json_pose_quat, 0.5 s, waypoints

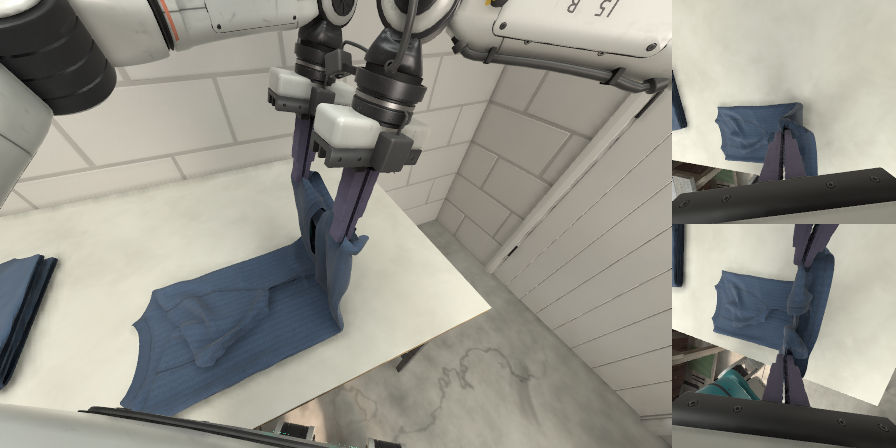R 378 35 254, -14 21 -97, 58 -77 -26, 4. L 518 135 253, -15 21 -97, 58 -77 -26, 4. Base. Head 8 46. Camera 150 11 503, 69 10 -72, 14 -99 0
{"right": {"position": [0.378, 0.035, 0.254], "rotation": [0.124, -0.941, -0.314, 0.035], "gripper": 0.004}, "left": {"position": [0.518, 0.135, 0.253], "rotation": [0.127, -0.940, -0.313, 0.038], "gripper": 0.004}, "base": [0.000, 0.000, 0.000], "head": [0.141, 0.799]}

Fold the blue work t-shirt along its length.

{"right": {"position": [0.379, 0.004, 0.254], "rotation": [0.126, -0.953, -0.274, 0.033], "gripper": 0.000}, "left": {"position": [0.527, 0.093, 0.254], "rotation": [0.128, -0.953, -0.273, 0.029], "gripper": 0.005}, "base": [0.000, 0.000, 0.074], "head": [0.142, 0.799]}
